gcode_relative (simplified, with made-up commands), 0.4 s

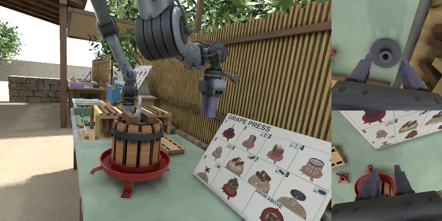R 421 -110 279, 0 0 -100, -14 -99 0, 34. L 287 408 94, 0 0 -100, 2 100 0, 62. Base. Camera -52 -630 396, 49 86 -18, 87 -48 9

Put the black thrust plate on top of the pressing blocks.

T2 G91 G1 X4.7 Y0.4 Z-5.0 A0.0 B0.1 C0.4 S62.3
